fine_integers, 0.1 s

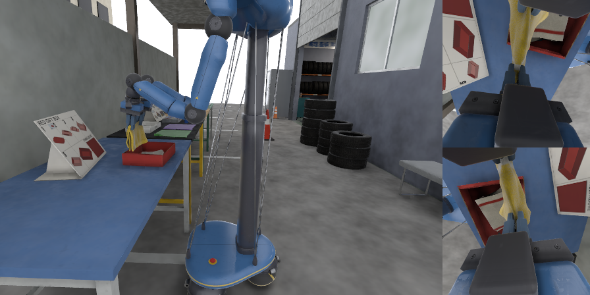R 499 -24 1018, 21 14 -97, 98 -4 21, 9. L 504 89 1017, 19 -15 -97, -98 5 -20, 10. Base. Camera 91 1256 1232, -3 -97 -26, -100 3 3
49924,-2354,101806,21942,21443,3884,861,50416,8902,101669,-21107,22483,-3790,1042,0,0,0

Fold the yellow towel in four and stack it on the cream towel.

49982,-2285,101768,21887,21427,3812,451,50471,9234,101636,-21131,22444,-3792,502,-90,-4278,-16
